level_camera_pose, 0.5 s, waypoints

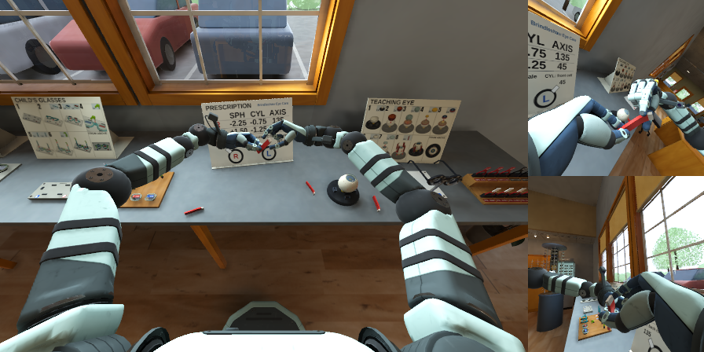R 15 339 437, -83 35 -43, -55 -53 64, 15, tips 13 21 105, 13 59 106, 5 37 60, -8 34 54. L -13 373 448, 79 8 -60, -57 -28 -78, 0, tips 14 -31 105, 14 -44 106, 5 -37 54, -8 -36 48. Base. Head 0 49. Camera 647, 0 75 66, 100 0 0
R504585359417535457445447564015t500500500i500500500m500500500r500500500 L497593362579508440443472422000t500500500i500500500m500500500r500500500 B500500500 E500500

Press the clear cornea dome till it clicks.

R507583361417535457445447564017t500497500i500501500m500500501r500500501 Lt501492498i502509497
